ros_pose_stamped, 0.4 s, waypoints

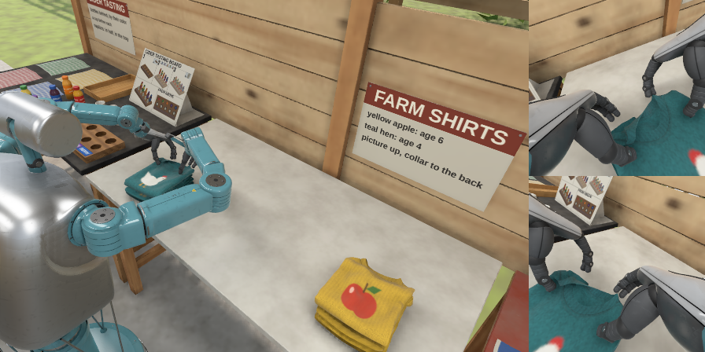R 627 -52 74, -22 36 -91, 97 12 -19, 63, tips 15 8 124, 21 86 125, 4 86 125. L 630 57 71, -19 -36 -91, -98 11 16, 63, tips 15 -8 124, 21 -86 125, 4 -86 125. Base. Camera -251 -847 906, 71 36 -60, 48 -87 4
right_pose: {position: {x: 0.6269, y: -0.0517, z: 0.0735}, orientation: {x: -0.660, y: -0.720, z: -0.059, w: 0.206}}
right_gripper: {position: 0.0633}
right_thumb: {thumb_x: 0.0148, thumb_y: 0.0075, thumb_z: 0.1244}
right_index: {index_x: 0.0214, index_y: 0.0858, index_z: 0.1251}
right_middle: {middle_x: 0.0037, middle_y: 0.0858, middle_z: 0.1254}
left_pose: {position: {x: 0.6302, y: 0.0574, z: 0.0709}, orientation: {x: 0.663, y: -0.720, z: 0.067, w: 0.196}}
left_gripper: {position: 0.0629}
left_thumb: {thumb_x: 0.0147, thumb_y: -0.0081, thumb_z: 0.1241}
left_index: {index_x: 0.0213, index_y: -0.0859, index_z: 0.1254}
left_middle: {middle_x: 0.0039, middle_y: -0.0861, middle_z: 0.1250}
base: {forward: 0.0000, left: 0.0000, turn_left: 0.000}

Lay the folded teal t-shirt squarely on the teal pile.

right_pose: {position: {x: 0.6269, y: -0.0518, z: 0.0739}, orientation: {x: -0.660, y: -0.720, z: -0.059, w: 0.206}}
right_gripper: {position: 0.0638}
right_thumb: {thumb_x: 0.0150, thumb_y: 0.0069, thumb_z: 0.1244}
right_index: {index_x: 0.0214, index_y: 0.0861, index_z: 0.1251}
right_middle: {middle_x: 0.0038, middle_y: 0.0861, middle_z: 0.1254}
left_pose: {position: {x: 0.6360, y: 0.0559, z: 0.0708}, orientation: {x: 0.662, y: -0.721, z: 0.073, w: 0.193}}
left_gripper: {position: 0.0634}
left_thumb: {thumb_x: 0.0148, thumb_y: -0.0077, thumb_z: 0.1241}
left_index: {index_x: 0.0213, index_y: -0.0862, index_z: 0.1254}
left_middle: {middle_x: 0.0039, middle_y: -0.0863, middle_z: 0.1250}
